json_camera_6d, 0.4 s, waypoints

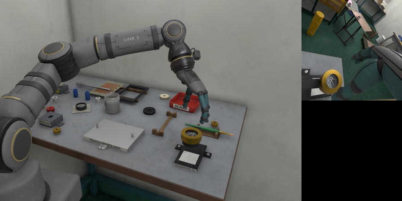R 120 29 698, -1 90 45, 45 40 -80, 80, tips 13 -7 104, 18 85 105, 3 86 105. Base. Camera 505, 1 -89 -45
{"arm": {"position": [0.120, 0.029, 0.698], "rotation": [0.894, -0.195, 0.404, 0.448, 0.401, -0.799], "gripper": 0.080, "thumb": [0.013, -0.007, 0.104], "index": [0.018, 0.085, 0.105], "middle": [0.003, 0.086, 0.105]}, "base": [0.000, 0.000, 0.000]}

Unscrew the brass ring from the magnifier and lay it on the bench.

{"arm": {"position": [0.116, 0.085, 0.724], "rotation": [0.894, -0.194, 0.403, 0.447, 0.401, -0.799], "gripper": 0.062, "thumb": [0.013, 0.002, 0.105], "index": [0.018, 0.078, 0.106], "middle": [0.003, 0.080, 0.105]}, "base": [0.000, 0.000, 0.000]}
